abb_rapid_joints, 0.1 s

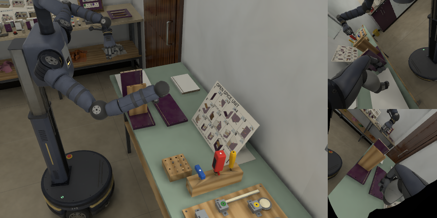R joints 58 36 -26 63 93 -105 -83, 586 -272 1125, 8 18 -98, -19 97 17, 0, tips 21 44 80, 18 47 124, 6 44 74, -10 40 66, -22 39 60. L joints 57 97 -66 129 120 -58 -61, 323 295 1104, 0 -2 -100, -14 99 -2, 35, tips 14 -22 124, 24 -71 126, 6 -71 125, -10 -41 66, -22 -39 59. Torso joints 832. Base. Camera 477 -1526 2086, 10 77 -63, 99 -12 1
T_ROB_R: MoveAbsJ [57.9,35.7,-26.2,63.1,93.4,-104.8,-83.2], vmax, fine, tool0;
T_ROB_R: g_MoveTo 0.0;
T_ROB_R: Set_thumb [21.0,43.9,80.2];
T_ROB_R: Set_index [17.7,47.4,124.4];
T_ROB_R: Set_middle [5.8,43.8,74.4];
T_ROB_R: Set_ring [-9.5,39.9,66.1];
T_ROB_R: Set_little [-22.4,39.0,59.9];
T_ROB_L: MoveAbsJ [56.5,96.8,-66.1,129.2,120.0,-57.9,-60.9], vmax, fine, tool0;
T_ROB_L: g_MoveTo 34.5;
T_ROB_L: Set_thumb [14.5,-21.7,124.5];
T_ROB_L: Set_index [23.7,-71.3,125.5];
T_ROB_L: Set_middle [6.2,-71.1,125.0];
T_ROB_L: Set_ring [-9.8,-40.6,65.9];
T_ROB_L: Set_little [-21.5,-39.4,59.2];
Set_torso [831.6];
Set_base [0.0,0.0,0.0];

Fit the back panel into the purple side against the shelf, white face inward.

T_ROB_R: MoveAbsJ [58.5,35.6,-26.1,63.1,93.5,-105.3,-82.6], vmax, fine, tool0;
T_ROB_R: g_MoveTo 0.5;
T_ROB_R: Set_thumb [21.0,44.0,80.0];
T_ROB_R: Set_index [17.3,47.5,124.3];
T_ROB_R: Set_middle [5.8,43.8,74.3];
T_ROB_R: Set_ring [-9.7,40.2,66.8];
T_ROB_R: Set_little [-21.9,39.1,60.1];
T_ROB_L: MoveAbsJ [56.4,97.1,-64.7,129.2,120.7,-58.7,-60.5], vmax, fine, tool0;
T_ROB_L: g_MoveTo 34.3;
T_ROB_L: Set_thumb [14.6,-21.4,124.5];
T_ROB_L: Set_index [23.5,-71.3,125.2];
T_ROB_L: Set_middle [6.2,-71.8,125.0];
T_ROB_L: Set_ring [-10.5,-40.6,66.4];
T_ROB_L: Set_little [-21.3,-39.4,59.0];
Set_torso [805.3];
